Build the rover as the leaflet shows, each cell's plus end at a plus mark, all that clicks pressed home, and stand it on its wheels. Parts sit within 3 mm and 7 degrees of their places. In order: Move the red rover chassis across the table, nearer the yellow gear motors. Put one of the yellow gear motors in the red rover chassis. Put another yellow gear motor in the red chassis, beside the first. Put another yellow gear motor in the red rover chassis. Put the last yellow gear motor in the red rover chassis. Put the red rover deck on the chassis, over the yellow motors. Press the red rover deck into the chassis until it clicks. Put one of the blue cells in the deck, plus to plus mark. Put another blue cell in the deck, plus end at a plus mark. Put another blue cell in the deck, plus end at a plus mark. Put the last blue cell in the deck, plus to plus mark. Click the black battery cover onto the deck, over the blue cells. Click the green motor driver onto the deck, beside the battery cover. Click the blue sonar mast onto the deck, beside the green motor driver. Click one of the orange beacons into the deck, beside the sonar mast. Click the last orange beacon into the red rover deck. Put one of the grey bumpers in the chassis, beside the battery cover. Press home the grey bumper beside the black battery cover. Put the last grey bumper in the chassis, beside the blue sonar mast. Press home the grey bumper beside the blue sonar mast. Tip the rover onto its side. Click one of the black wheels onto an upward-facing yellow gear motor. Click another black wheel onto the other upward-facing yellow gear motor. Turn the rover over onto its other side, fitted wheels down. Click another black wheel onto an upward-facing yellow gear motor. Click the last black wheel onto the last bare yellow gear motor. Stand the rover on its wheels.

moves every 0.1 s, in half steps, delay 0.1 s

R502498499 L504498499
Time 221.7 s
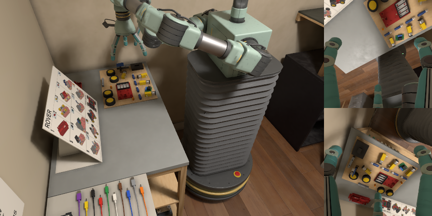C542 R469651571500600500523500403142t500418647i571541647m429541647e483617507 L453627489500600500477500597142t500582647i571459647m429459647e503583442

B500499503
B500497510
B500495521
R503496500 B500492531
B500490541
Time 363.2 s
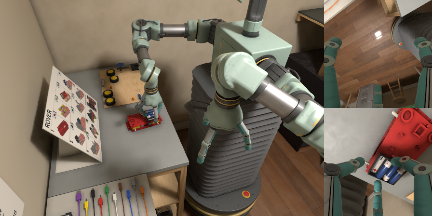C542 R479695453500600500466500594061t500462646i533519646m467519646e469616520 L531630357500600500472500596142t500582647i571459647m429459647e589597326

hold
R502498499
R503498500
hold
hold
hold
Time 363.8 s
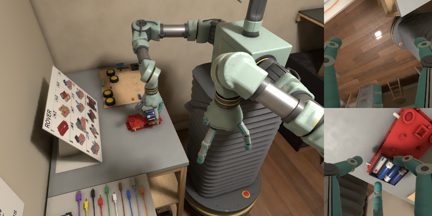C542 R480695452500600500466500594068t500458646i537521646m464521646e469616519 L531630357500600500472500596142t500582647i571459647m429459647e589597326

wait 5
R499478506500502500500t500503500i496498500m504498500
R496460515500508500500t500513497i484491496m516491496
R481458543500536500500t500504499i495497499m505497499
R466470573500568500500t500498501i503501501m497502501
R452484602500594500500i507504502
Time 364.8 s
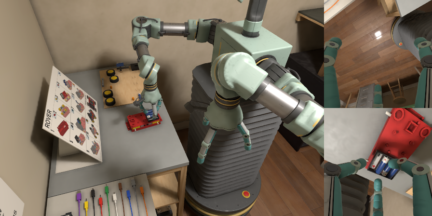C542 R478690455500600501475499597051t500465645i528516645m472516645e469614521 L531630357500600500472500596142t500582647i571459647m429459647e589597326

R443492617498608501500
R441496625500614500500
R440496626500616500500
R441496625500616500500
R439496624500616500500
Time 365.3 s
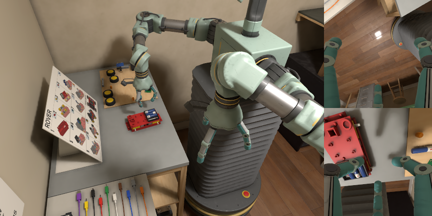C542 R467689478500600500546500589062t500461647i534520646m466520647e473616544 L531630358500600500472500596142t500582647i571459647m429459647e589597326

R440500623500618500500
R444504618500612500500
R457520594501588502500
R470536565501558502500
R485534535501530502500
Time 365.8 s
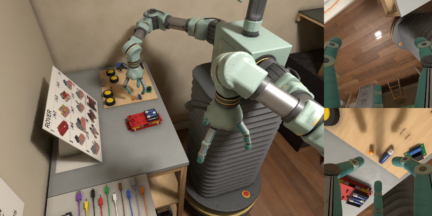C542 R456691501500600500595500532062t500461647i534520646m466520647e482621566 L531630358500600500472500596142t500582647i571459647m429459647e589597326

hold
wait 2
R501498502500500500500
hold
hold
R501518502
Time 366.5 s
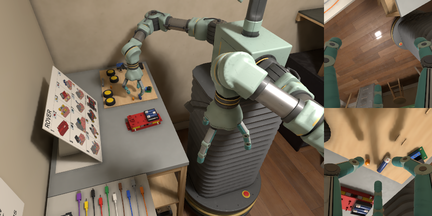C542 R455694503500600500596500527062t500461647i534520646m466520647e483622567 L531630358500600500472500596142t500582647i571459647m429459647e589597326

R501536502500502500500
R501548502
R503544500
R503528500
R503514500
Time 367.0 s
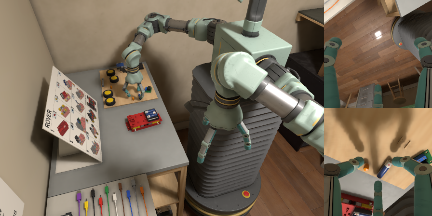C542 R455701503500600500597500526062t500461647i534520646m466520647e482626566 L531630358500600500472500596142t500582647i571459647m429459647e589597326

hold
Rt500504500i497498500m503498500
Rt500505500i496498500m504497500
Rt500505500i496498500m504497500
Rt500501500i499500500m501500500
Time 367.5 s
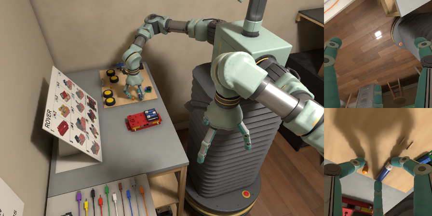C542 R455703503500600500597500526056t500465647i532518646m468518647e482627566 L531630358500600500472500596142t500582647i571459647m429459647e589597326

Rt500503499i495497499m505498499
Rm506497499
Rt500504499i494496498m507496498
Ri494497499
hold
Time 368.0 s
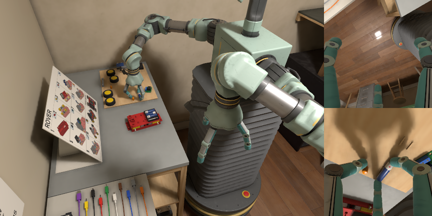C542 R455703503500600500597500526051t500469646i531516646m469516646e482627566 L531630357500600500472500596142t500582647i571459647m429459647e589597326

Ri494498499m506498499
hold
hold
R501480502
R502460499500502500500
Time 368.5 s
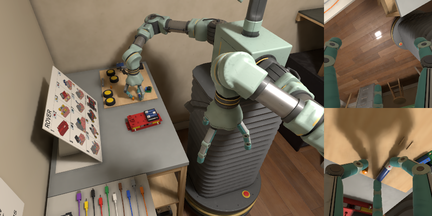C542 R455702503500600500597500526050t500470645i531516646m469516646e482627566 L531630357500600500472500596142t500582647i571459647m429459647e589597326

R504436492500508500500
R514424478500520500500
R531432446500550500500
R548450412500582500500
R561466386500608500500e457510412
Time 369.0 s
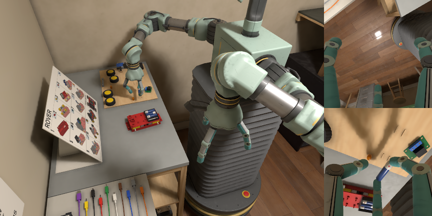C542 R457691498500600500599500511050t500470645i531516646m470515646e482622565 L531630358500600500472500596142t500582647i571459647m429459647e589597326

R569476373500620500500e455522395
R571480369500624500500e457526384
R571480369499624498500
R571484371497626500500
R566492379497622500500
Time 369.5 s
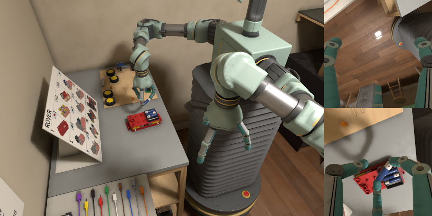C542 R469687473500600500577500436050t500470645i531516646m470515646e473625546 L531630357500600500472500596142t500582647i571459647m429459647e589597326

R553516406500594500500
R535538436500562500500
R518538467
R511524487
hold
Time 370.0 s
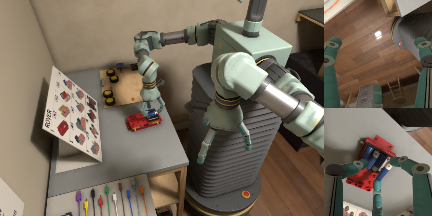C542 R477691457500600501535501406050t500470645i531516646m470515646e471634527 L531630357500600500472500596142t500582647i571459647m429459647e589597326

hold
hold
R501498502
hold
R500504500500500497500
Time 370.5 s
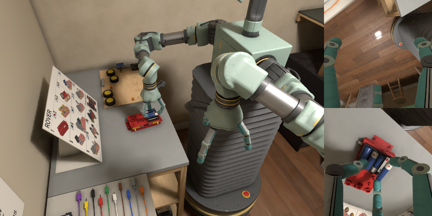C542 R478692457500600500535500406050t500470645i531516646m470515646e471635527 L531630357500600500472500596142t500582647i571459647m429459647e589597326

R499508498501500494500
R502508499
R502506499
R501506502
R501510502
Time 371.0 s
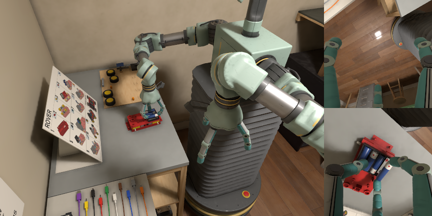C542 R478693456502600501535500406050t500470645i531516646m470515646e471637526 L531630357500600500472500596142t500582647i571459647m429459647e589597326

R501510502
hold
hold
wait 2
R501498504i494499499m505500499
Rt500497501i497501500m502501500
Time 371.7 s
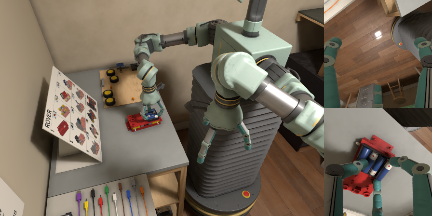C542 R478695456502600501535500406050t500470645i531516646m470515646e471638526 L531630357500600500472500596142t500582647i571459647m429459647e589597326

R500498507t500491501i502504500m497504500
Rt500493501i501503500m498503500
R500498507502500499500t500488501i506505500m494506500
Rt500489500m495504500
R499498506t500490500i504502500
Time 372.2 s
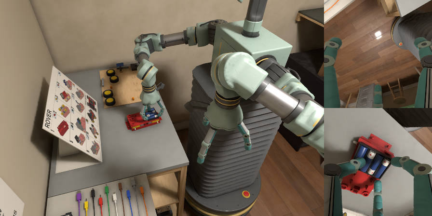C542 R478695457502600501535500406064t500461646i535520647m465520647e471638526 L531630357500600500472500596142t500582647i571459647m429459647e589597326

R499498506t500494500m499500500
hold
hold
Rt500499501
hold
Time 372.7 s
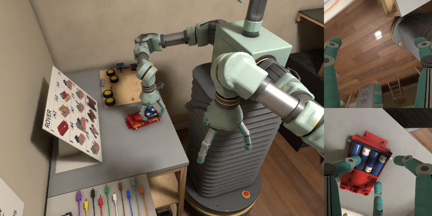C542 R477695457503600502535501406071t500454646i537521647m463521646e471637527 L532630357500600500472500596142t500582647i571459647m429459647e589597326

Rt500500501
R502498503
Rt500501500
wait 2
R501476502t500501500
R500456507500502500500t500504500i496498500m504498500
R493448532500512500500t500512500i489494500m510494500
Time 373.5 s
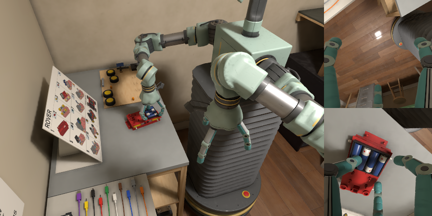C542 R477694458503600502535501406070t500457647i537521647m463521646e471636527 L531630357500600500472500596142t500582647i571459647m429459647e589597326

R488458563501524502500t500512500m510494500
R479476598501536502500t500513500i489494500m510494500
R475490623500546503500t500505499i495497499m505497499
R471498636498550501500t500517494i479488491m520488491
R472502640500554500500t500504500i496498500m504498500
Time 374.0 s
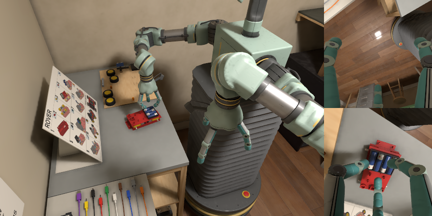C542 R474688470502600502519501402040t500472647i524514647m475514646e472633539 L531630357500600500472500596142t500582647i571459647m429459647e589597326

R470502641501554502500t500512496i486492494m514492494
R471504643501554502500t500496503i506503504m494504504
R471504643501554502500
R471504643501554502500
R471502643501554502500
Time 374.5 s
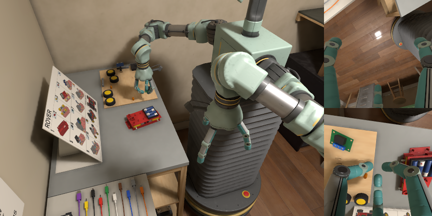C542 R468689500502600500479501402027t500478647i518510646m481511646e486634570 L531630357500600500472500596142t500582647i571459647m429459647e589597326

R470504644501554502500t500499500
R470504644501554502500
R471504643501554502500
R470502641501554502500
R470502641501556502500
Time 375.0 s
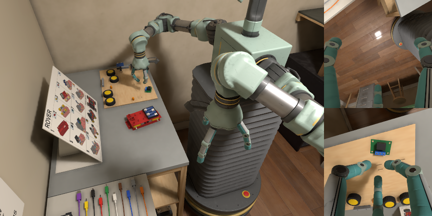C542 R462690528501600500445501417031t500476647i520511647m479512646e502631588 L531630358500600500472500596142t500582647i571459647m429459647e589597326

R470502641500554500500
R471502643500556500500
R471502643500554503500
R471502643500554503500
R472502640501554502500
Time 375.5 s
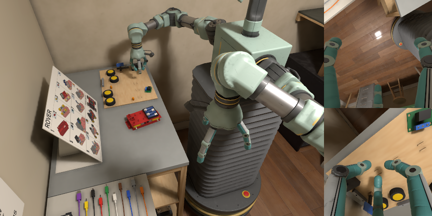C542 R456691556501600500418501443031t500476647i520511647m479512646e514628597 L531630358500600500472500596142t500582647i571459647m429459647e589597326

R472504637501554502500
R475502623501548502500
R480502603501538502500
R489500567501526502500
R495498535
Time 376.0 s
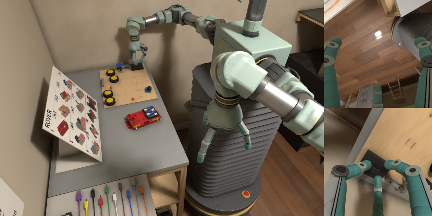C542 R451692580500600499404500472031t500476647i520511647m479512646e518626600 L531630358500600500472500596142t500582647i571459647m429459647e589597326

hold
hold
R502496499500500500500
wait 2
R502518499
R504538499
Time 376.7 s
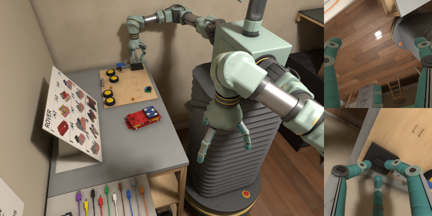C542 R450692583500600500403500476031t500476647i520511647m479512646e518626600 L531630358500600500472500596142t500582647i571459647m429459647e589597326

R504548499
R504544499
R502528499
hold
Rt500505500i496498500m503498500
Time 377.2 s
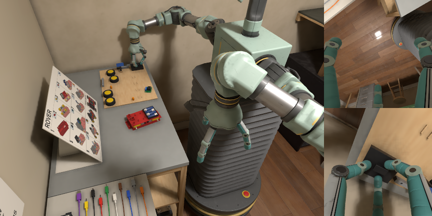C542 R450699583500600500403500476031t500476647i520511647m479512646e518628599 L531630358500600500472500596142t500582647i571459647m429459647e589597326

Rt500511500i491495500m510494500
Rt500504498i495497498m504497498
Rt500508497i491494496m509495496
Rt500508496i489494494m510495494
Rm509496496
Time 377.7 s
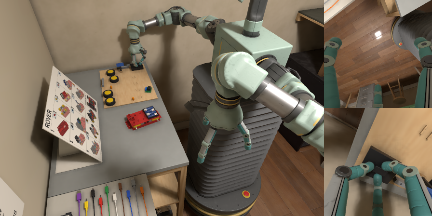C542 R450700583500600499403500476016t500484645i514507645m486507645e518629599 L531630357500600500472500596142t500582647i571459647m429459647e589597326

Rt500506498
hold
hold
R501486502t500509496i485492492m513493493
R503468500500498500500t500511494i483491490m516492491
R505448487500484500500
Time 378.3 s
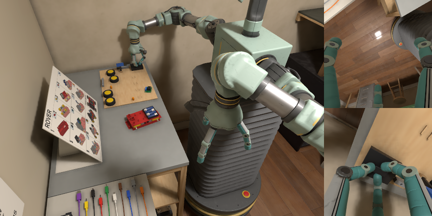C542 R450699583500600499403500476014t500485645i513507645m486507645e518628599 L531630358500600500472500596142t500582647i571459647m429459647e589597326

R511438470501464502500
R517448441501432502500
R521464416500404500500e487490495
R524480399500382500500
R526486391500372500500
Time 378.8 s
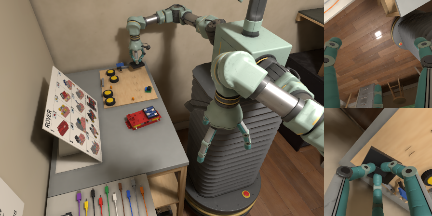C542 R453690572500600500424500435014t500486644i513507645m486507645e517626599 L531630358500600500472500596142t500582647i571459647m429459647e589597326

R527490390500368500500
R526490388500368500500
R528490387500366500500
R528488387500366500500
R528488387498366501500
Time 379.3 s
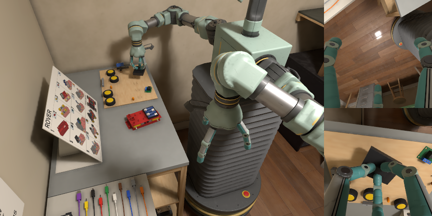C542 R457689552500600500495500400014t500486644i513507645m486507645e513627596 L531630358500600500472500596142t500582647i571459647m429459647e589597326

R529490389500366500500
R529490389500368500500t500510495i483492490m517493491
R526490388500368500500e437496449
R526490388500368500500
R526490388498366501500
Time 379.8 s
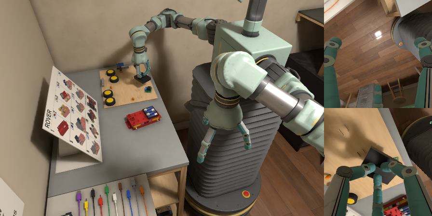C542 R462687530500600500575500434013t500486644i513507645m487507645e503628589 L531630358500600500472500596142t500582647i571459647m429459647e589597326

R529490389498366501500
R529490389500366500500
R529490389500366500500
R527490390500366500500
R527490390500366500500
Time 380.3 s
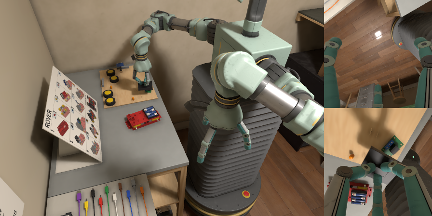C542 R467686505500600500596500529013t500486644i513507645m487507645e487626573 L531630358500600500472500596142t500582647i571459647m429459647e589597326

R527488390498368501500
R527488390498368501500
R527488390498368501500
R527490390500366500500
R527490390500366500500
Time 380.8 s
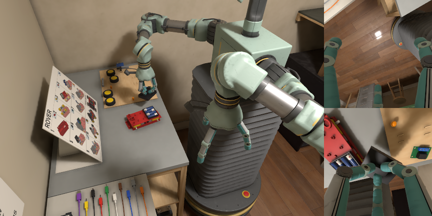C542 R472684483500600500537500593013t500486644i513507645m487507645e476621554 L531630357500600500472500596142t500582647i571459647m429459647e589597326

R527492393500368500500
R525498401498376501500
R520516422498404501500m517494490
R516534447498436501500
R509532471498466501500
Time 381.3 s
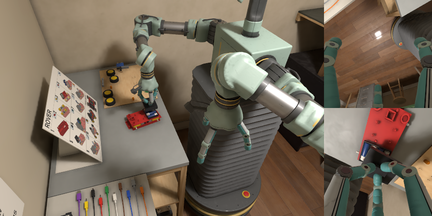C542 R476686465500600500462500593013t500486644i513507645m487507645e471617535 L531630357500600500472500596142t500582647i571459647m429459647e589597326

hold
hold
hold
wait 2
R503502500
R502506499500500503500
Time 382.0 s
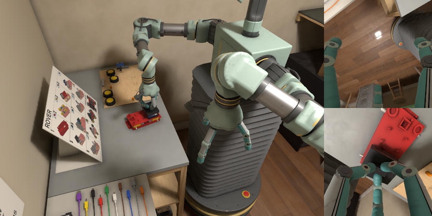C542 R476688463500600499456500590013t500486644i513507645m487507645e470619533 L531630357500600500472500596142t500582647i571459647m429459647e589597326

R502508499
hold
R501508502t500510496i482493490m518494491
R501512502
R502512503
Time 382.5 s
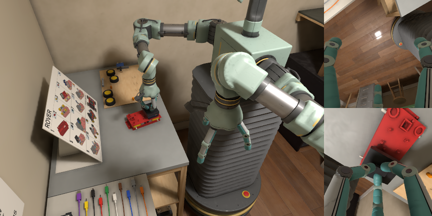C542 R476690463499600499456500590013t500486645i513507645m487507645e470620532 L531630357500600500472500596142t500582647i571459647m429459647e589597326

hold
hold
hold
hold
R501504502t500512493i478490486m522491486
R501512502t500521486i468484475m531485475
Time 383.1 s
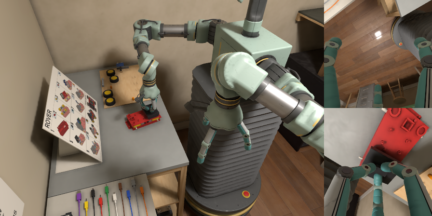C542 R476692463499600499456500590013t500486645i513508645m487508645e470621532 L531630357500600500472500596142t500582647i571459647m429459647e589597326

R501518502t500524484i466482471m534483471
R501520502t500523485i465482471
R500520503t500522486
R501522504i466483472
Rm533485473
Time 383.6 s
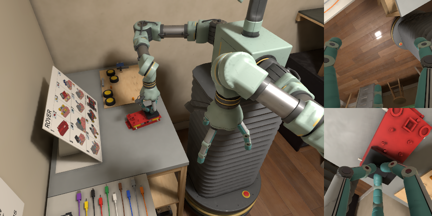C542 R476694462498600499456500590012t500488644i512507644m487507644e470623532 L532630357500600500472500596142t500582647i571459647m429459647e589597326

R500522503502500499500t500524484i467481473m532482474
hold
hold
hold
R499512506
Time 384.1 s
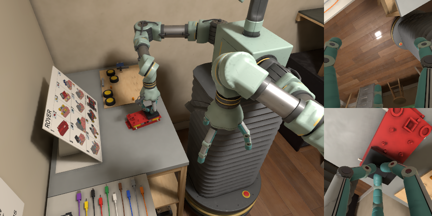C542 R477694462498600500456499590012t500488644i512507644m487507644e470623531 L532630357500600500472500596142t500582647i571459647m429459647e588597326

R499504506
R499496506
R501490504
R501488504
hold
hold
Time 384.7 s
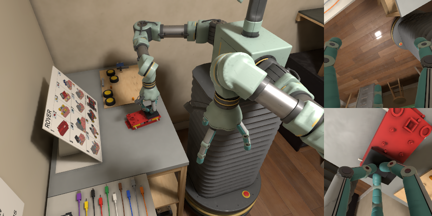C542 R476694463499600500456499590010t500488643i513505644m487505644e470622532 L531630357500600500472500596142t500582647i571459647m429459647e589597326

Ri467485473m532485474
hold
hold
R501498502t500525482i463483467m536483469
R501502502t500521486i469486475m530486476
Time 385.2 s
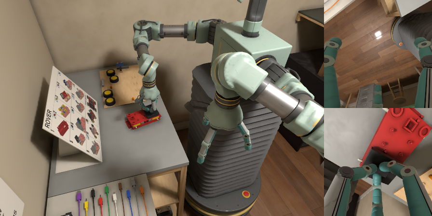C542 R476693463499600500456499590009t500489643i512505644m487505644e470622532 L531630357500600500472500596142t500582647i571459647m429459647e589597326

Rt500507496i488494494m512494494
Rt500499500i501500500m499500500
Rt500498500i502501500m498501500
Rt500498500i502502500m498502500
Rt500498500
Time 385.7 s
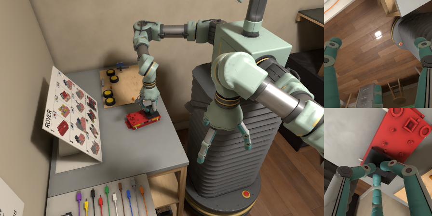C542 R476694463499600500456499590015t500486644i515505645m485506645e470622532 L531630357500600500472500596142t500582647i571459647m429459647e589597326

Ri501501500m499501500
R501498504
Ri501501500
Rt500496501i502503501m499502501
Rt500495502i503504501m498503501
Rt500495502
Rt500496501i502502501m498502501
Rt500497501
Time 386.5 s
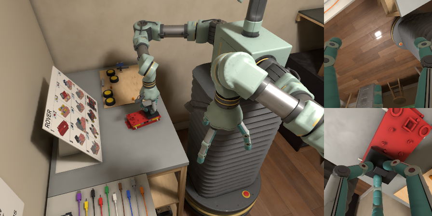C542 R476694463499600500456499590026t500479646i519510646m482510646e470622532 L531630357500600500472500596142t500582647i571459647m429459647e589597326

Rm499501501
Rt500498501m499501501
hold
R501496502m498502501
R501478502
R501458504500498500500t500494501i504502500m495504501
R501444519499492498500t500496500i504503500m496503500
R501444539499482496500m497501500
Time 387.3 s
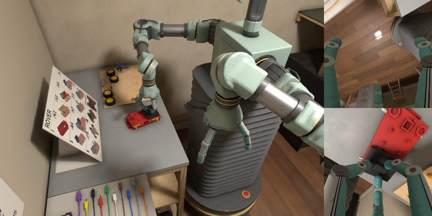C542 R476689463499600500455500589036t500473647i522512647m478513647e470619533 L531630357500600500472500596142t500582647i571459647m429459647e589597326

R496460574498464494500
R494480602499448491500
R493496625497438490500
R493502635496432488500
R492504638496430488500
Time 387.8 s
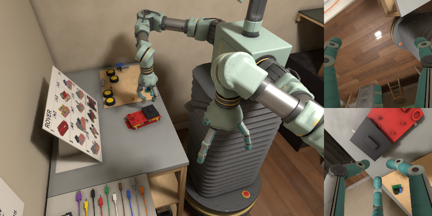C542 R475685482505600499429504570038t500473647i523514647m477513647e476614552 L531630357500600500472500596142t500582647i571459647m429459647e589597326

R494506637494430487500
R494506637492430489500
R494508637492430489500
R494514634492430489500
R496524623490434490500
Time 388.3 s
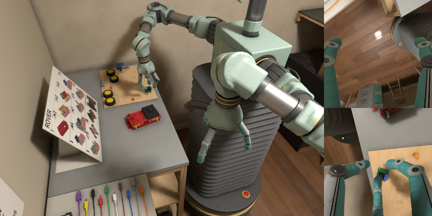C542 R474686506512599498407512534038t500473647i523514647m477513647e486613571 L531630357500600500472500596142t500582647i571459647m429459647e589597326

R498540590491452491500
R499552557
R501544529
hold
hold
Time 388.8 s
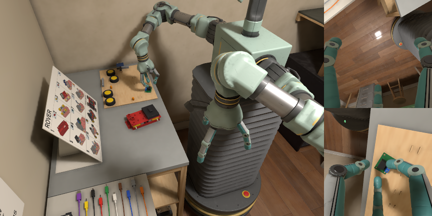C542 R473695521518598498402518509038t500473647i523514647m477513647e495616582 L531630358500600500472500596142t500582647i571459647m429459647e589597326

R501500502501498502500
R503498500
hold
R502502499500500500500
R500518500
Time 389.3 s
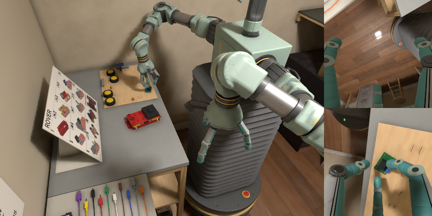C542 R473695521517599498402517508038t500473647i523514647m477513647e495616582 L531630358500600500472500596142t500582647i571459647m429459647e589597326

R500534500
R500542500
R503540500
R502528499
hold
